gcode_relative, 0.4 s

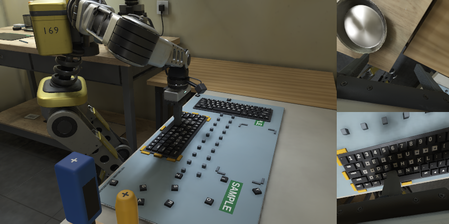R 284 -307 35, 0 0 -100, -69 -72 0, 0. L 279 316 236, 0 0 -100, 87 -50 0, 110. Base. Camera -3 -1070 452, 29 86 -43, 95 -32 0

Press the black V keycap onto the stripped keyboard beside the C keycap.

T1 G91 G1 X-0.9 Y0.3 Z-11.0
